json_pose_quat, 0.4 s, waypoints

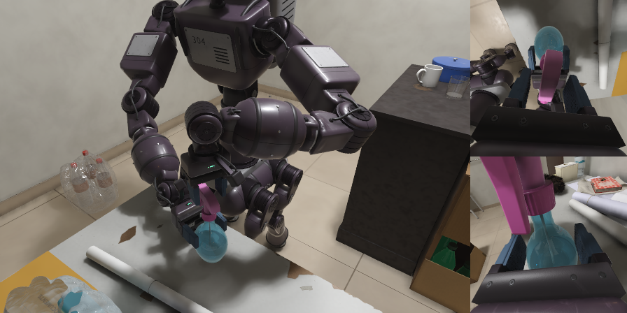R 609 339 76, 23 97 -6, 97 -23 0, 75. L 609 342 202, 1 1 -100, 91 -41 0, 52. Camera 1020 725 663, -67 -50 -55, -60 80 0
{"right": {"position": [0.609, 0.339, 0.076], "rotation": [0.426, -0.569, -0.453, -0.538], "gripper": 0.075}, "left": {"position": [0.609, 0.342, 0.202], "rotation": [0.002, -0.839, -0.544, -0.005], "gripper": 0.052}}

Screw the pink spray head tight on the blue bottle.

{"right": {"position": [0.609, 0.339, 0.077], "rotation": [0.423, -0.571, -0.454, -0.537], "gripper": 0.067}, "left": {"position": [0.609, 0.343, 0.187], "rotation": [0.002, -0.837, -0.547, -0.005], "gripper": 0.039}}
